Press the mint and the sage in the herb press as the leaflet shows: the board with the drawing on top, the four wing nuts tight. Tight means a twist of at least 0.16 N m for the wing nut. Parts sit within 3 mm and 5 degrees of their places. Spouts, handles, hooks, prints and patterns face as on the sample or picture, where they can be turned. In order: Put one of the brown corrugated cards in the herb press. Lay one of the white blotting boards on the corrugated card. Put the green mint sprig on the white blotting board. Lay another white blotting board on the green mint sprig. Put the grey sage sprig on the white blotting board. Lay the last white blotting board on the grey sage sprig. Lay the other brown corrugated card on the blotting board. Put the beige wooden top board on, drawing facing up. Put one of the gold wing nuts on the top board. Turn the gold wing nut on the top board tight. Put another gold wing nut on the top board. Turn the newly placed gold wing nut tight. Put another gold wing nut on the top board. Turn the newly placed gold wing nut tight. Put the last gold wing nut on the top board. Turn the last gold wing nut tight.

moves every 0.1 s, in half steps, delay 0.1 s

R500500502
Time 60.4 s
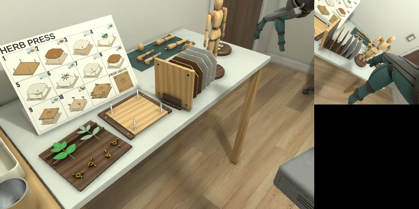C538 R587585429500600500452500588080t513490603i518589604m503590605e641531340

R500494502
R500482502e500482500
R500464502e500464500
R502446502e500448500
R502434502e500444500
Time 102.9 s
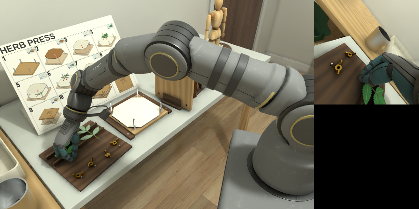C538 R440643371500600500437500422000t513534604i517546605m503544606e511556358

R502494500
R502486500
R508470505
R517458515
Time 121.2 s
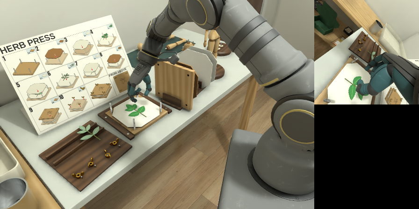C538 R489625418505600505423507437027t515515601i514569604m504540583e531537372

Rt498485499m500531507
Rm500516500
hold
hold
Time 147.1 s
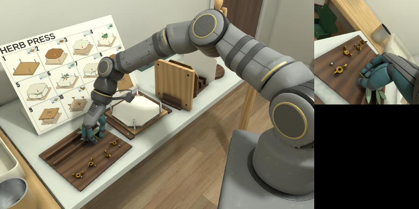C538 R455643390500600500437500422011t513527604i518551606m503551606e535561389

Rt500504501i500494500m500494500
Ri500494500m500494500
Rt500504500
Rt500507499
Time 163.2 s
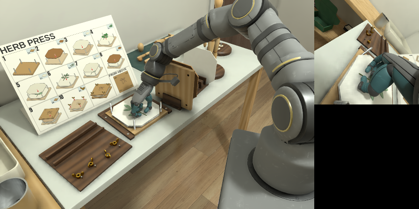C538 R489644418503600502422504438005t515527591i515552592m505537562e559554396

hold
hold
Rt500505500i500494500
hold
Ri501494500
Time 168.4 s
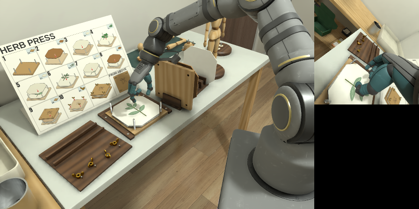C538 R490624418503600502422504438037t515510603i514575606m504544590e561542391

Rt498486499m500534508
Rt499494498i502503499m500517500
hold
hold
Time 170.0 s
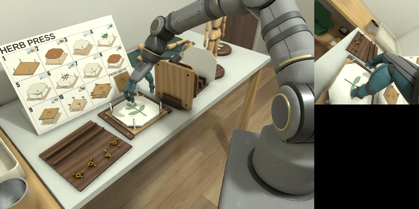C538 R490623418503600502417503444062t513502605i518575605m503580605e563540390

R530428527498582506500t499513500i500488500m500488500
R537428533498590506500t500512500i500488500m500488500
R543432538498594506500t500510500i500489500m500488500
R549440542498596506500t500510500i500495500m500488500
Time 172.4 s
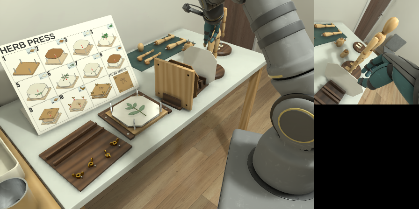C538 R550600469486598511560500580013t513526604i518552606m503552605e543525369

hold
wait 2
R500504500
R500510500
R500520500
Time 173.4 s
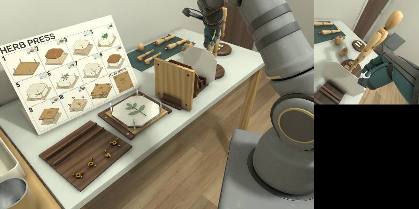C538 R551604469487599511561500579013t513526604i518552606m503552605e542527370

R500538500
R500528500
R498520500
hold
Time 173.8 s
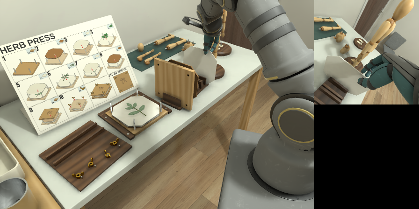C538 R551611469487599511561500579013t513526604i518552606m503552605e541529372

hold
hold
hold
Rt500505500i500494500m500496500
hold
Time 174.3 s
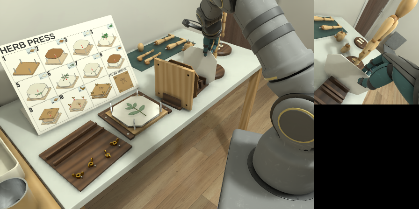C538 R550612469487599511561500579013t513526604i518552606m503552605e540530373

Ri500493499m500495500
Rt500504500i500493499m500495500
Rt500504500i500495500m500495500
Rt500504500m500495500
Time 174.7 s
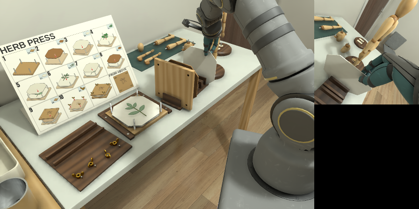C538 R550612469487599511561500579001t513532605i518544605m503546605e540530373

Rt500503499i500498499m500500499
Rt501509496i499494496m500499498
Rt501515493i499491495m500497497
R500500502t502516493i499491495
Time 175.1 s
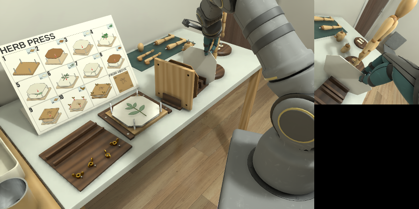C538 R550612469487599511561500579000t513533604i517543605m503544604e540530373

Ri499490495m501496498
Rt502514495m501496499
R500498500
R500492500
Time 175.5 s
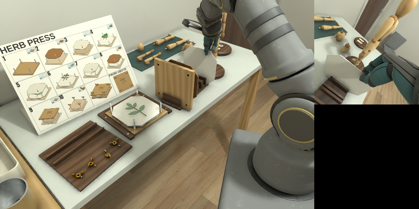C538 R551612470487599511561500579000t513534604i517543605m504544604e540530373

R500484500
R498468500
R498452498500502502500
R495440494503506506500
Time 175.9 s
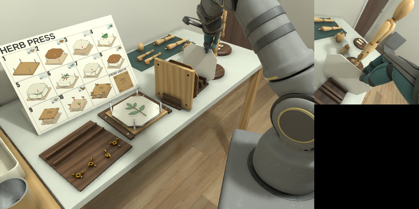C538 R551609470487599511562500579000t513534604i517543605m504544605e541529372

R489434485511510515500e517462461
R477428468522520528500e515452439
R464422453531528541500
R451412440534538551500
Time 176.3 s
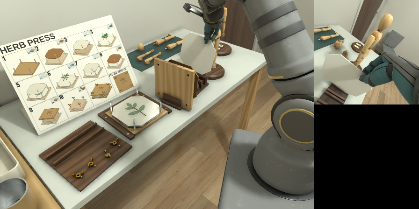C538 R548598467478596519567500574000t513534604i517543605m504544605e543523366

R442406431533544561500
R434412422529550567500
R429422418522552572500
R421438413512552571500
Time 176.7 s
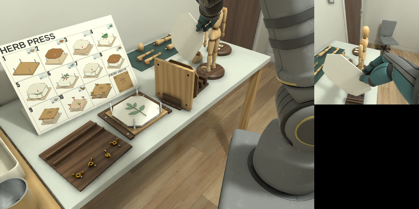C538 R538583456457579544581513557000t513534604i517543605m504544605e544515349

R413452412504550569500
R409484406495548564500
R408514402489548561500
R406546398481548559500
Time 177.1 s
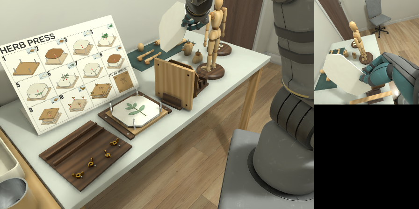C538 R524576442445558560583544534000t513534604i517543605m504544605e545514333

R402566398475548554500
R400578397472546552500
R398584401468546549500
R406594406466544545500
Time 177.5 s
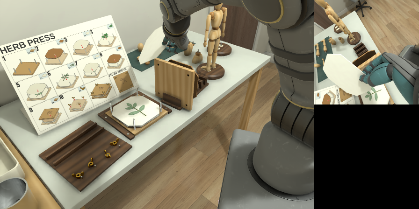C538 R508586426446549568570571505000t513534604i517543605m504544605e539517323

R413602414464542541500e453536482
R428602428467538537500e454534494
R441592443469534534500e461528507
R455572460474526526500
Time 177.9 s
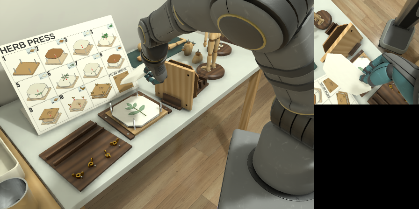C538 R495602412451550571550583476000t513534604i517543605m504544605e532523319

R470550475480518518500
R483528487489510511500
Rt501513495i500490496m500495498
hold
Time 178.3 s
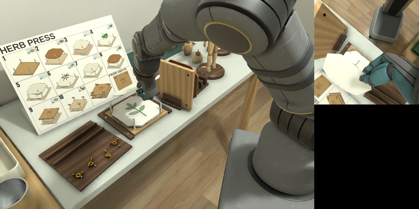C538 R490610408453552571538585463000t513534604i517543605m504544605e529525321

hold
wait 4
R500498504
hold
hold
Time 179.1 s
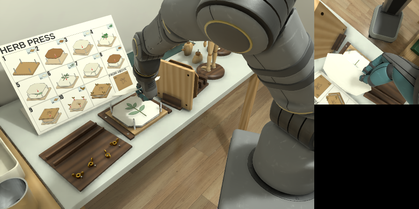C538 R490610408453552571538585463000t513534604i517543605m504543605e529525322

hold
R500506500
R498512502
R498524502
R494536503500498500500
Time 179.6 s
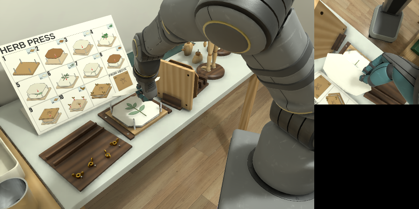C538 R490611408453552571538585463000t513534604i517543605m504543605e529525322

R494550503500496500500
R492560503
R494564503500496498500
R494562501500496498500
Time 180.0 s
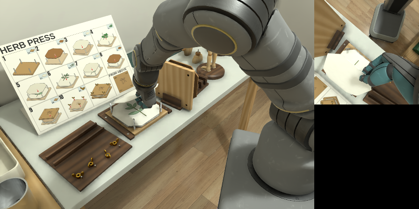C538 R488619408452552571538585464000t513534604i517543605m504543605e526527325

R498556500
R502550496
R504544494
R506542495
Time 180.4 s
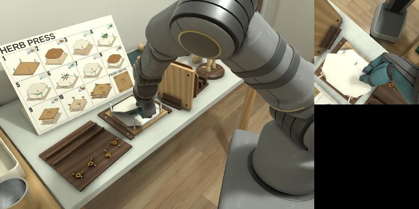C538 R488629408451552570539585465000t513534604i517543605m504543605e522530329

R506538495
R506536495
R504532494
R504528496
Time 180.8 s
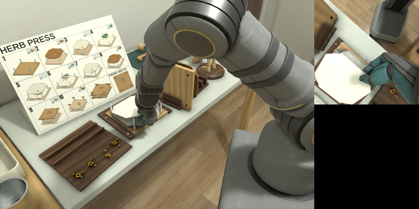C538 R489635407451552570539585465000t513534604i517543605m504543605e520531332

R504522498
R502516500
R502510500
hold
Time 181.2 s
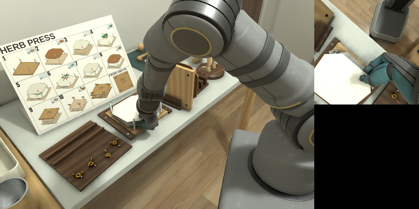C538 R490638407451552570539585465000t513534604i517544605m504544605e519532335

hold
hold
Rt501510496i500492497m500496497
Rt500503499i500497499m500499499
Rt500499500i500501500m500501500
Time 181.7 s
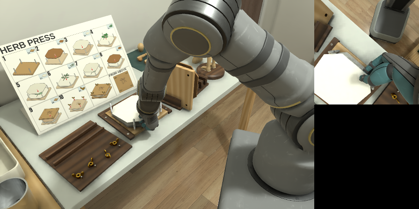C538 R490639407451552570539585465000t513534604i517544605m504544605e519532335

Rt500499500m500501500
Rt500498500i499501500m500502500
Rt500497500i500502500m500502500
Rt500494500i500506499m500506500
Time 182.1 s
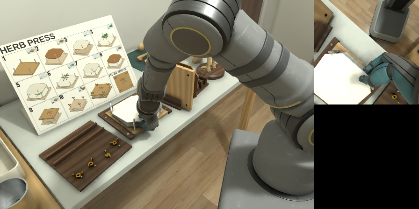C538 R490639407451552570539585465001t513532604i517546606m504546605e519532335

Rt500494500i500506499
Rt500497500
Ri500502500m500502500
hold
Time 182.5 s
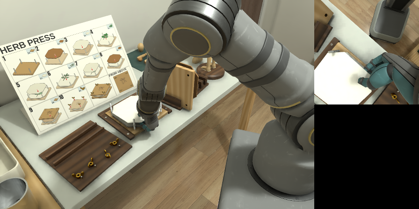C538 R490639407451552570540585464012t513527604i517552605m504551605e519532335

hold
R502500500
R509500493
R515500485i501500500
R518500481
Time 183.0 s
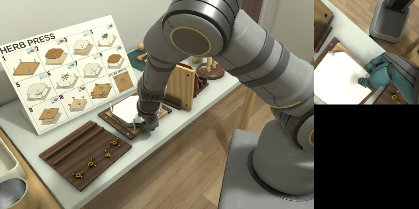C538 R490639406451552570539585464012t513527604i517552605m504551605e520532335

R515500487
R506502497
R498502506
R493502507
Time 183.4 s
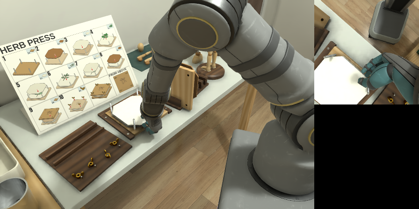C538 R492639404451552570539585464012t513527604i518552605m504552605e521530336

R496500506
R504492494
R515478485
R522456480
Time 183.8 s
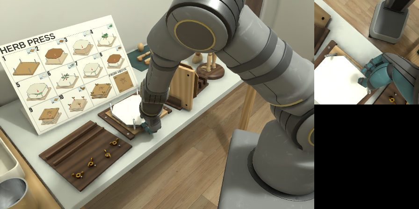C538 R492639405451552570540585465012t513527604i518552605m504552605e521531335

R524440478
R520436482
R515440485
R511454491
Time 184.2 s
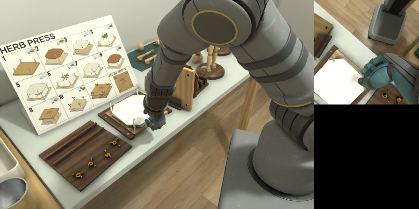C538 R495631401451552570539585464012t513527604i518552605m504552605e526525329

R506468495
hold
hold
hold
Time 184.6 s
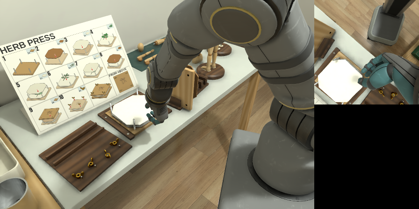C538 R497625400451552570540585464012t513527604i518552605m504552605e530523324

hold
R503492508498494496500
R509484517499484490500
R517470534498470478500
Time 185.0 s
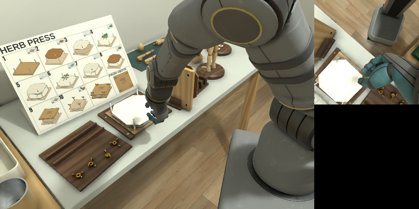C538 R497624400451553569541584465012t513527604i518552605m504552605e530523324

R526458550497454466500
R535444567496440455500
R542436580494428447500
R547432586495422443500
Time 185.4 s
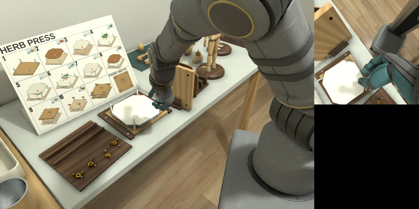C538 R501617407445564554564574477012t513527604i518552605m504552605e531522326

R547432590495420441500
R547434588495420439500
R545436590495420439500
R543442590495420439500
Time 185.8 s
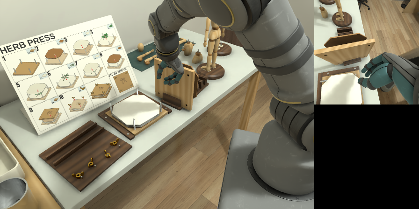C538 R508607421451583527587548510012t513527604i518552605m504552605e530522334

R543450590495420439500
R545464590495418441500
R545476590497420444500
R541492582496426450500
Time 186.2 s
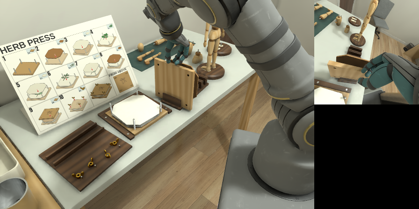C538 R516600435474596507585519550012t513527604i518552605m504552605e528525343

R536502571498436458500
R528508554499452468500
R519508538500468478500
R510506521499482488500
